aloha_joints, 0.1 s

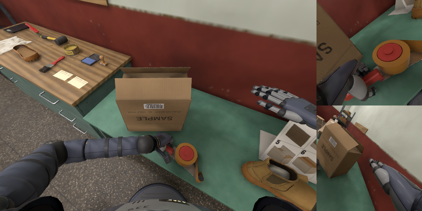R joints 58 123 -78 136 141 -12 -55, 364 -372 1090, 35 16 -92, 83 40 39, 30, tips 55 104 74, 27 143 97, 4 153 102, -17 145 98, -40 123 85. L joints 39 27 -88 106 16 -52 54, 367 -45 775, -9 -11 -99, -76 65 0, 37, tips 15 -22 124, 21 -72 125, 4 -76 124, -13 -72 121, -27 -74 109. Torso joints 757. Base. Head 0 52. Camera 125 0 1461, 62 0 -79, 0 -100 0
[0.674, 0.467, -1.542, 1.854, 0.276, -0.904, 0.943, 0.38, 0.015, -0.022, 0.124, 0.021, -0.072, 0.125, 0.004, -0.076, 0.124, -0.013, -0.072, 0.121, -0.027, -0.074, 0.109, 1.017, 2.149, -1.358, 2.374, 2.459, -0.217, -0.958, 0.31, 0.055, 0.104, 0.074, 0.027, 0.143, 0.097, 0.004, 0.153, 0.102, -0.017, 0.145, 0.098, -0.040, 0.123, 0.085, 0.757, 0.000, 0.000, 0.000, 0.000, 0.908]

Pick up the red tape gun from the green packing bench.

[0.670, 0.464, -1.543, 1.841, 0.275, -0.894, 0.941, 0.39, 0.015, -0.022, 0.124, 0.021, -0.071, 0.125, 0.004, -0.078, 0.126, -0.013, -0.072, 0.121, -0.027, -0.074, 0.109, 1.015, 2.148, -1.357, 2.373, 2.459, -0.217, -0.957, 0.31, 0.055, 0.104, 0.074, 0.027, 0.143, 0.097, 0.004, 0.153, 0.102, -0.017, 0.145, 0.098, -0.040, 0.123, 0.085, 0.757, 0.000, 0.000, 0.000, 0.002, 0.906]
